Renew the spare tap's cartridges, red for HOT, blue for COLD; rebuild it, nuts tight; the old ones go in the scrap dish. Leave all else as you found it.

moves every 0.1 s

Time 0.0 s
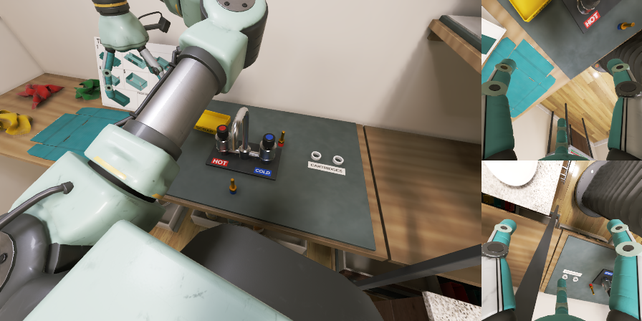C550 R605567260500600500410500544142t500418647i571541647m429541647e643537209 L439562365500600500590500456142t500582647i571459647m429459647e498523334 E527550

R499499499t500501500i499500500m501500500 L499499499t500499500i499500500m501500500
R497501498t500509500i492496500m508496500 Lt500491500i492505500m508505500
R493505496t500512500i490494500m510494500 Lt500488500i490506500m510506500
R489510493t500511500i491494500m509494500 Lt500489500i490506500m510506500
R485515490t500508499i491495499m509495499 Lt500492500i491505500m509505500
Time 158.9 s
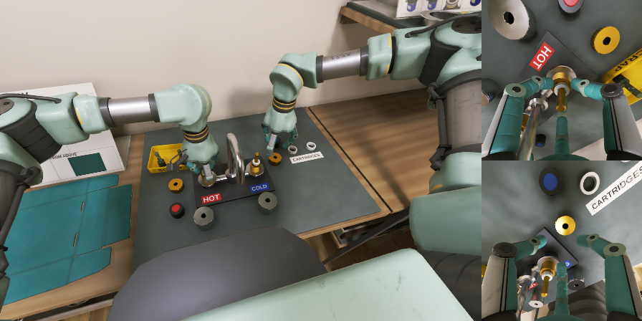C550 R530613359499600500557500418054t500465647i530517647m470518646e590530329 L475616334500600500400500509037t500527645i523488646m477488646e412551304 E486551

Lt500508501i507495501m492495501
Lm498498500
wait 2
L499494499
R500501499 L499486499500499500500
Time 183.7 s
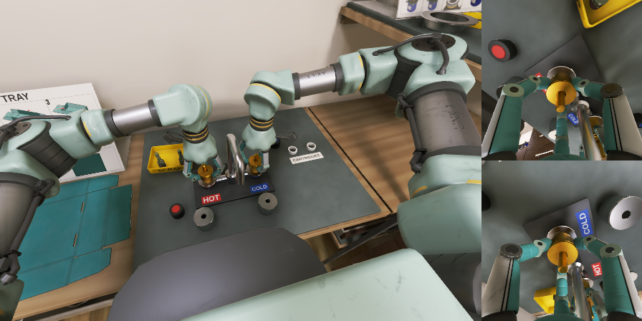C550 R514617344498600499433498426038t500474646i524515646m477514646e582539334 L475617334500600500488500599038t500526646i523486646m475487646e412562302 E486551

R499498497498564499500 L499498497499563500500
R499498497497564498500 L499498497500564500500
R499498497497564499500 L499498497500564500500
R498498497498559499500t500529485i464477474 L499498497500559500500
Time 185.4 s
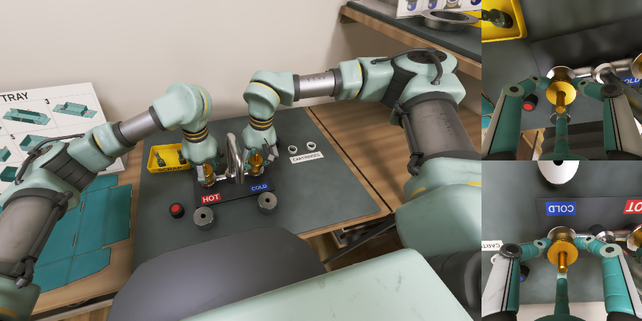C550 R514616345499600499404499528038t500474646i524514646m477514645e583544334 L475616334500600500584500555038t500526646i523486646m476486646e414574301 E486551

hold
Rt500520491i474484485m524485486 Lt500479490i475517486m526513486
Rt500505499i493496498m506496498 Lt500495498i494504498m507504498
Rt500499500i501500500m499500500 Lt500501500i501500500m499500500
Rt500498500i502501500m499501500 Lt500502500i502499500m498499500
Rt500498500i503502500m498502500 Lt500503500i502498500m498498500
Rt500496500i504502500m497502500 Lt500505500i504497500m496497500
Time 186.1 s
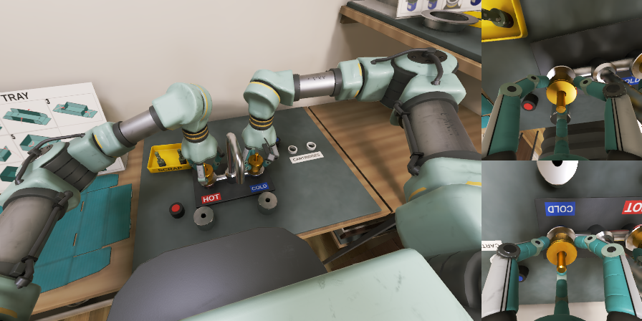C550 R514616345498600498404499528046t500470646i527516647m474515646e583544334 L475616334500600500584500555045t500530646i526485646m473485646e415574302 E486551

Rt500495500m496503500 Lt500506500m496497500
Lt500504500m498499500
hold
hold
R500499499500494500500 L499498499500493500500
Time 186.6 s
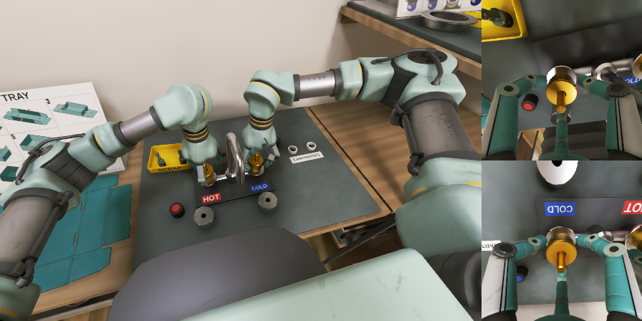C550 R514616345498600498404499528053t500465646i530517647m470518646e583545334 L475616334500600500584500555053t500535646i530483646m470483646e415574302 E486551

R500499499501475501500 L499497498500474500500
R500498499501456501500 L498497498500455500500
R499498498502442502500 L498497498500442500500
R499498498502438502500 L499498498500438500500e495480502
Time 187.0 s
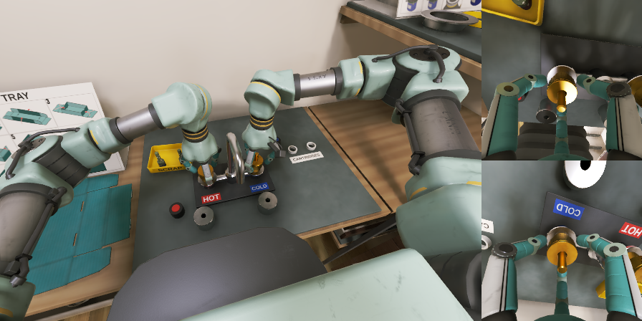C550 R514616345498600498401497488054t500465646i530517647m470518646e583543334 L475616334500600500555500584053t500535646i530482646m470483646e413569302 E486551

R499499498502437501500 L499498498500437500500
R499498499502437501500 L500499499500437500500
R500498499502437501500 L500498499500437500500
R500498499502437502500 L500498499500437500500e500483502
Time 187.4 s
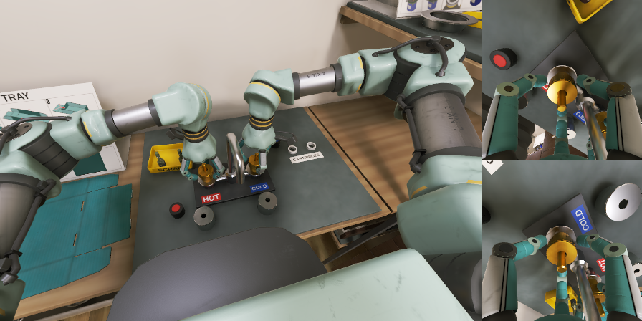C550 R514616345498600498435497424054t500465646i530517647m470518646e582539334 L475616334500600500485500599053t500535646i530482646m470483646e412561303 E486551

R500498499502437502500 L499498499500436500500
R499498499502436501500 L499499499500436500500
R500499498502436501500e493489500 L499499499500436500500
R499498499502436501500 L500498499500437500500
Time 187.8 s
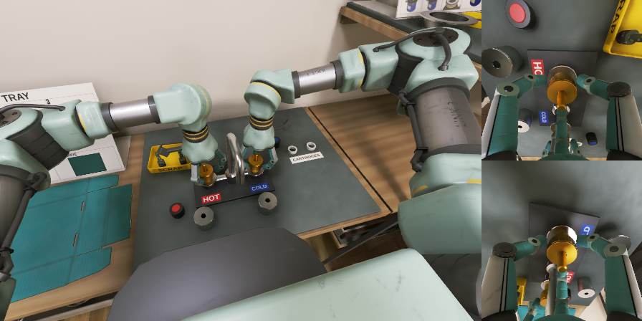C550 R514616345498600498503498400054t500465646i530517647m470518646e581536334 L475616334500600500422500562053t500535646i530482646m470483646e412554303 E486551

R500499498501437501500 L500498498500437500500
R499498499501437502500 L500498498500437500500
R500499499501437502500 L500498498500437500500
R500498499502443502500 L500499499500443500500
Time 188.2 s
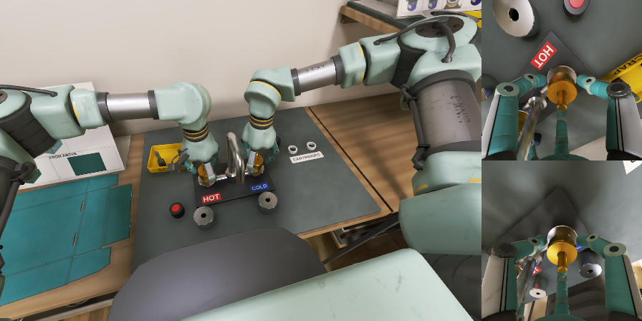C550 R514616345498600498562500422054t500465646i530517647m470518646e580533334 L475615334500600500400500503053t500535646i530482646m470483646e413546304 E486551

R500498499502461501500 L500498499500461500500
hold
R499499498500494500500
hold
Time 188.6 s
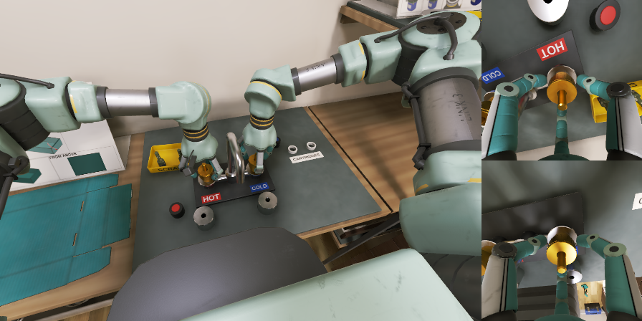C550 R514616345498600498589501455054t500465646i530517647m470518646e580531334 L475615334500600500408500460053t500535646i530482646m470483646e413542304 E486551

L499499499
Rt500501500i498499499m500499500 Lt500499500i499501500
Rt500504500i495497499m503498500 Lt500495500i496503500m504502500
Ri495497500
Rt500504500 Lt500495500i496502500m504502500
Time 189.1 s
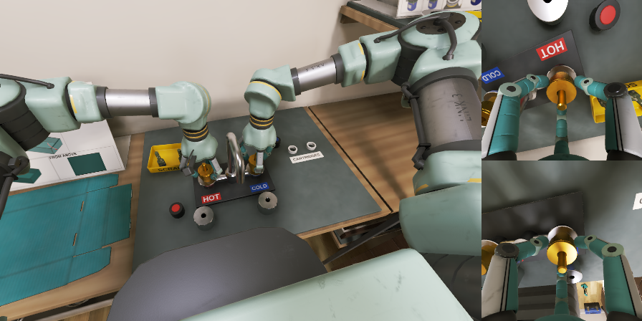C550 R514616345498600498590501455047t500469646i527515646m472516646e580532334 L475615334500600499408500460046t500531646i527485646m473484646e413542304 E486551

Rt500504500i501500500m503498500 Lt500495500i496502500m504502500
Rt500504501i501501500m503498501 Li496502500m503502500
Rt500499500m503498501 Lt500499500i498501500m501501500
Rt500502499i497499499m501499499 Lt500486494i483510492m517510492
Rt500515494i482489492m517490492 Lt500475488i469518481m530518482
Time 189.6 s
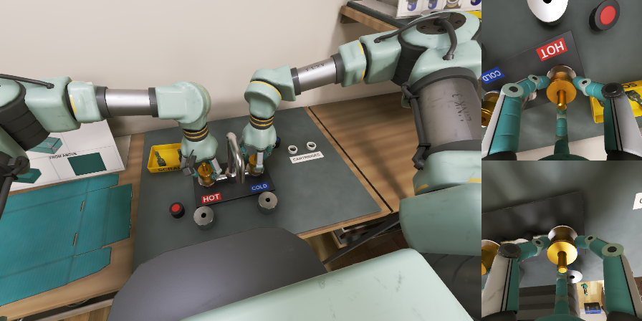C550 R514616345498600498589501455044t500470647i527516647m474515647e580532334 L475615334500600499408500461040t500528646i524486647m475486646e413542304 E486551

R500499499t500526488i468482482m530483482 Lt500469483i463522473m537521474
Rt500532483i463479475m537479475 Li464521474m536521475
R500498499500514499500 L500498498501515500500i464521475
R500498498499534499500t500530484i465479476 L500498498501535500500
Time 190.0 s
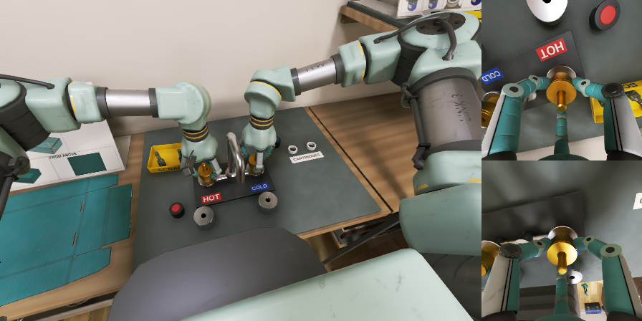C550 R514616345498600498589501455039t500474646i523514645m476514646e580532333 L475616334500600499408500461037t500526646i523486646m477486645e413543304 E486551

R500498498499552499500e500505501 L500498499500552500500t500471485e497523500
R500498499499561499500m535479476 L500498499500560500500
R500498499499563498500 L500498499500563500500
R500498498498564498500 L500498498500563500500
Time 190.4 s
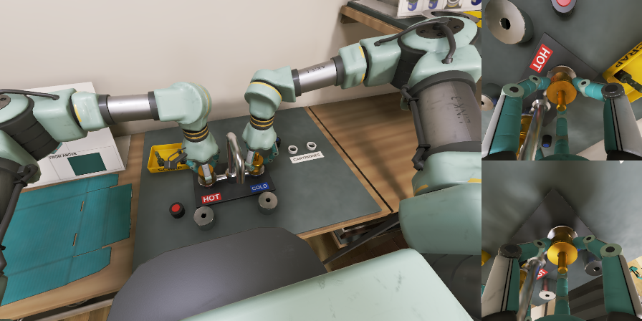C550 R514616345497600498551500414039t500474645i524514645m477514645e581534334 L475616334500600500401500517037t500526646i523486646m476487646e412550303 E486551

R500498498498564498500 L500498498500564500500
R500498498498564498500 L500498498500563500500
R500498498498563498500 L500498498500564500500e502526499
R500498498498563499500 L500498498500563500500
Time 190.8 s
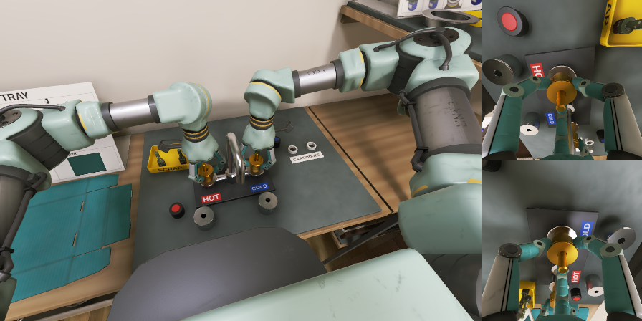C550 R514616345498600498470498405039t500474645i525514646m477515645e582537334 L475616334500600500446500584037t500526646i523486646m476487646e412557303 E486551

R500498498498563499500t500529485i463480475m533478476 L500498498500564500500
R500498498498564499500 L500498498500563500500
R500498498498564498500e500508501 L500498498500564500500
R499498498498564498500 L500498498500563500500i465522475m536519475
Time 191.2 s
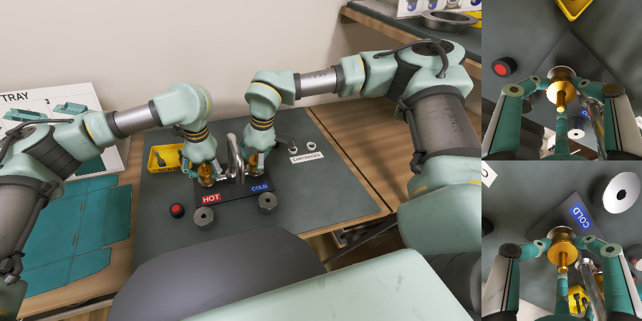C550 R514616345497600499419497442039t500474645i525514646m477515645e583541334 L475616334500600500508500600037t500526646i523486646m476487646e413565302 E486551

R499498498498563498500 L499498498500564500500e506527497
R499498498498563499500 L499498498500563500500
R499498498498549499500i462481474m533477477 L499498498500549500500
R499498498499529500500 L499498498500529500500
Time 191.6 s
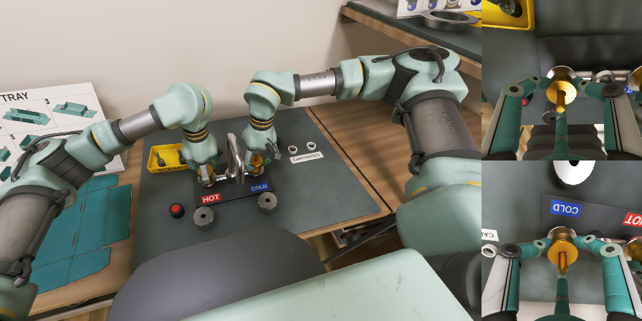C550 R514616345498600499402498518038t500474645i525514646m477515645e583544334 L475616334500600500577500564037t500526646i523486646m477486645e414572302 E486551

hold
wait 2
Rt500526487i465483477m530479480 Lt500474487i467520479m533518479
Rt500512495i482491492m515490493 Lt500487495i484510493m516509493
Rt500499500i500500501m500500501 Lt500501500i500500501m500500501
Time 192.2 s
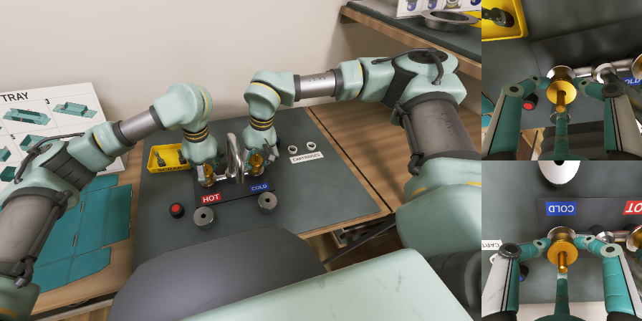C550 R514616345498600499404498527040t500473645i525514646m477515645e583544334 L475616334500600500583500556039t500527646i524486646m476486646e415573302 E486551

Rt500498500i501501500m499501500 Lt500502500i501499500m499499500
Rt500498500i502502500m498501500 Lt500502500i502499500m498499500
Rt500498500i503502499m498502500 Lt500503499i502498499m497498499
Rt500498500m498501500 Lt500504500i504497500m496498500
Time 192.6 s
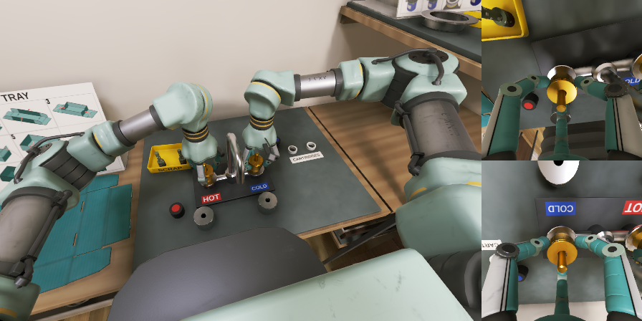C550 R514616345498600498404498527046t500470646i528516646m474516646e583544334 L475616334500600500583500556045t500531646i526485646m473484646e415573302 E486551

Lt500504500
Rt500498500m498501500 L500499498500499500500t500503501
R500499499500486500500t500498500i501501500m498501500 L500499498500485500500
R500499499501466501500t500498501m498501501 L500499499500465500500
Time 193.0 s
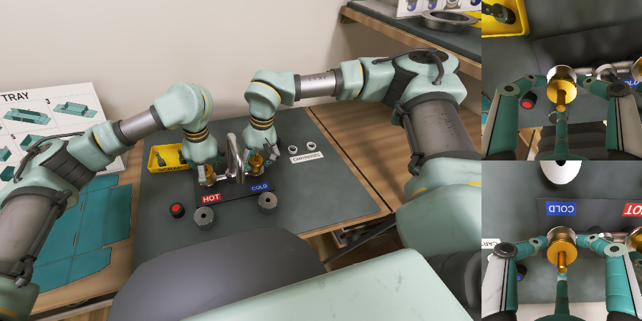C550 R514616345498600498403498524050t500468646i529517646m472517646e584544334 L475616334500600500581500558052t500534646i529483646m471483646e415573302 E486551

R499498499501448501500t500498501m498500501 L499498499500448500500
R499498498502439501500 L499498499500440500500e495482502
R499498498502437501500 L499498499500437500500
R499499498502436502500 L499499498500437500500
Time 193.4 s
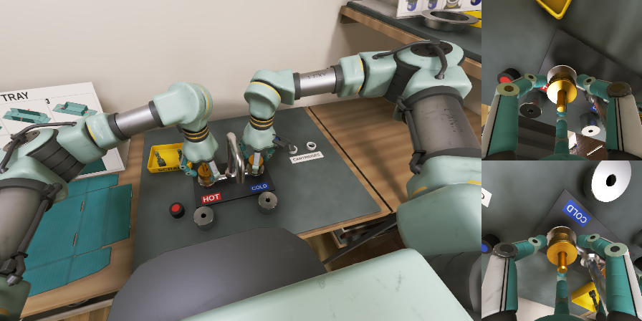C550 R514616345498600498408497461053t500466647i530517646m470517647e583541334 L475616334500600499530501595052t500535647i529483646m471483646e413566303 E486551

R499498498501437502500 L499498499501436500500
R499498499502437502500e495488500 L499498499501437500500
R500498499502437501500 L500498499501437500500
R500499499502436501500 L500499498500437500500e499482501
